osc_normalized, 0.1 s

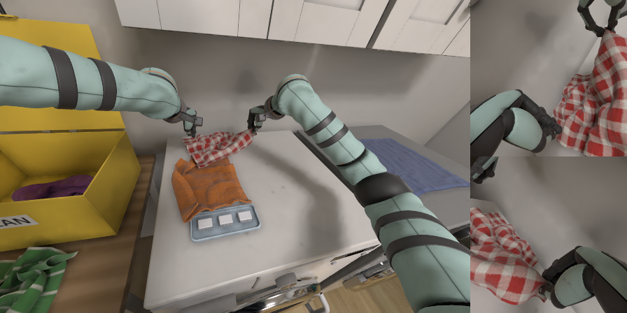R 688 -222 207, 15 3 -99, 97 18 15, 0, tips 11 38 102, 18 45 105, 4 45 104. L 687 -17 208, 15 -5 -99, -92 35 -16, 0, tips 10 -40 100, 18 -38 104, 3 -44 105. Base. Head -15 22. Camera 244 -23 473, 74 -24 -63, -25 -97 8

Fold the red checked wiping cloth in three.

[0.000, 0.000, 0.000, 0.000, 0.000, 0.000, 1.00, 0.000, 0.000, 0.000, 0.000, 0.000, 0.000, 0.000, 0.000, 0.000, 0.000, 0.000, 0.000, 0.000, 0.000, 0.000, 1.00, -0.015, 0.041, 0.037, 0.008, -0.034, 0.022, -0.002, -0.017, 0.010, 0.000, -0.174, -0.001, 0.000, 0.000]
